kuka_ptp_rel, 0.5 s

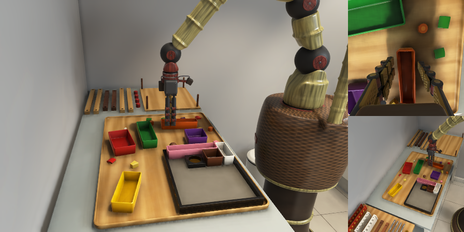R joints -11 22 29 91 0 38 -3, 593 112 912, -1 0 -100, 25 -97 0, 52. Torso joints 245. Base. Camera 422 1164 1379, 13 -91 -39, -99 -15 3

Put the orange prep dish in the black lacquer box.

GRIP(32.4)
